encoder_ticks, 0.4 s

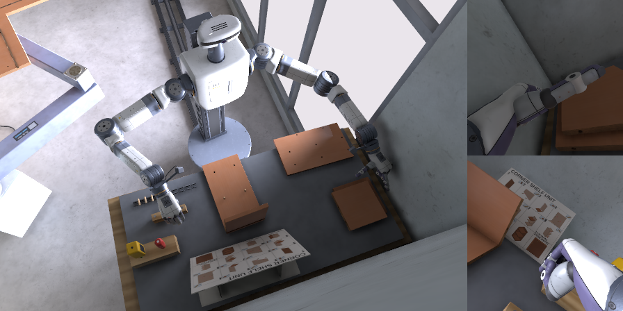R joints 58 82 -49 105 66 -43 31, 603 -429 131, 40 9 -91, 92 -1 40, 0, tips 21 44 80, 17 47 124, 7 44 74, -10 41 66, -23 39 60. L joints 78 43 -66 53 61 -36 25, 822 410 87, 42 -10 -90, -90 -17 -40, 40, tips 123 -19 41, 22 -108 123, 5 -40 64, -10 -37 58, -22 -38 55. Torso joints 593. Base. Camera 981 -389 1412, -38 20 -90, 45 89 0
2712,2981,1487,3248,2800,1561,2404,0,21,44,80,17,47,124,7,44,74,-10,41,66,-23,39,60,2935,2540,1292,2650,2740,1637,2333,40,123,-19,41,22,-108,123,5,-40,64,-10,-37,58,-22,-38,55,593,0,0,2048

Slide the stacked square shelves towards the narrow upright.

2713,2979,1487,3248,2798,1559,2405,0,21,44,81,17,47,125,7,44,74,-10,40,67,-22,38,61,2896,2524,1298,2604,2743,1691,2311,41,123,-19,41,22,-109,123,6,-40,64,-10,-37,58,-22,-38,55,593,0,0,2048
